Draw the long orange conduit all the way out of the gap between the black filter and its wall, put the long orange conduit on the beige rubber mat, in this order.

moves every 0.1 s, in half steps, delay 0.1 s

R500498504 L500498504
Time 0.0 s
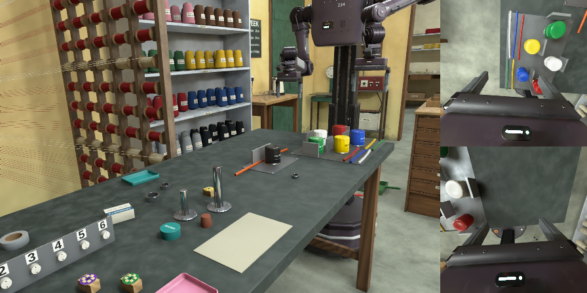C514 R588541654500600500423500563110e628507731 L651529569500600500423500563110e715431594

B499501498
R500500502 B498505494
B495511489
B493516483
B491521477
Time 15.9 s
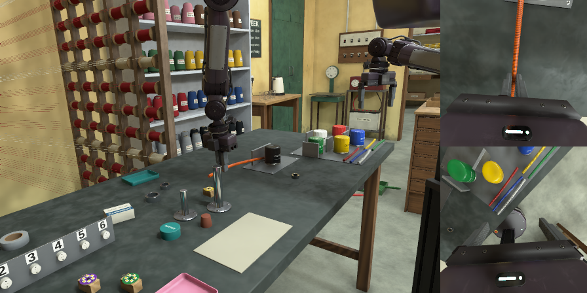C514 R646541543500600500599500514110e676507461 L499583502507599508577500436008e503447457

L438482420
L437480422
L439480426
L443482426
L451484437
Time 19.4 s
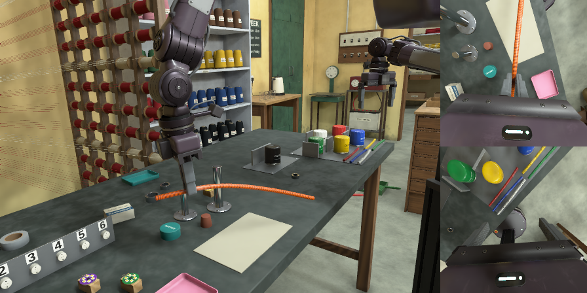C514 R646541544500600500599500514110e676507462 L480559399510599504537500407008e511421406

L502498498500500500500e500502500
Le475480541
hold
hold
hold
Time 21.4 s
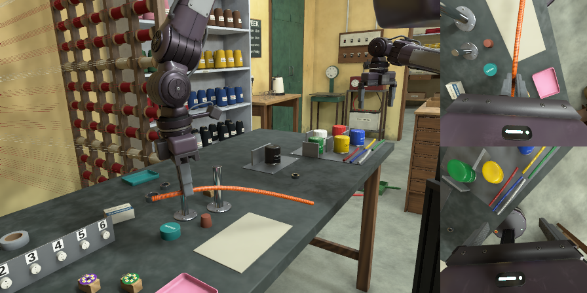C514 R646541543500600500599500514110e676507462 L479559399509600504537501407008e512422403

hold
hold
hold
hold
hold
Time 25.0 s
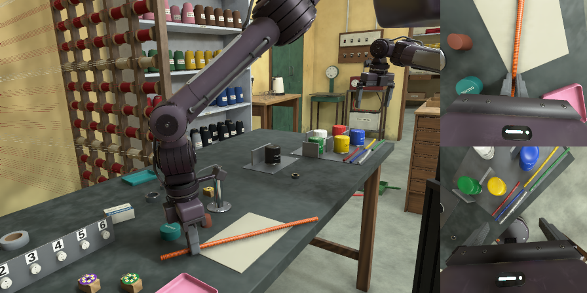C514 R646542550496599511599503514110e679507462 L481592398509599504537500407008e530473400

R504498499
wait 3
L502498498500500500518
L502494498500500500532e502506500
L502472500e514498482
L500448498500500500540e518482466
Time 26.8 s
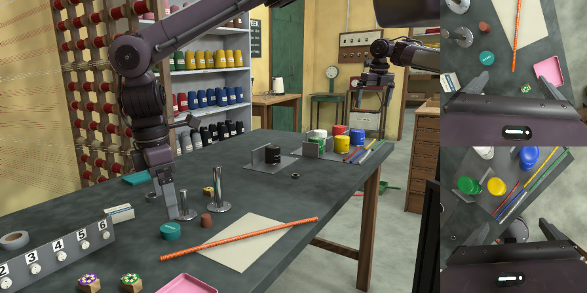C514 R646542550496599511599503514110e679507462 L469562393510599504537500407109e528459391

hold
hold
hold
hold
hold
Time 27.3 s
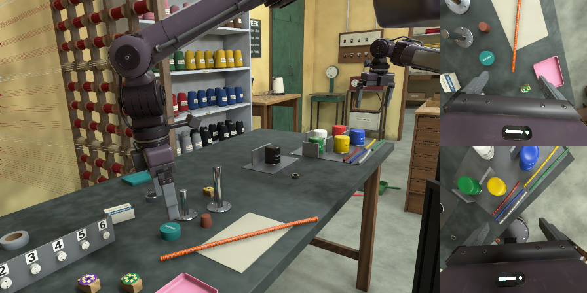C514 R646542550496599511599503514110e679507462 L469562393510599504537500407109e528459391

hold
hold
hold
hold
hold
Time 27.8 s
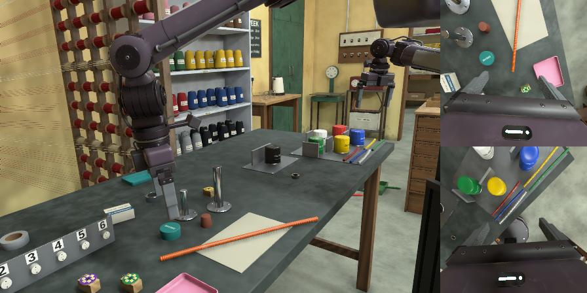C514 R646542550496599511599503514110e679507462 L469562393510599504537500407109e528459391

done
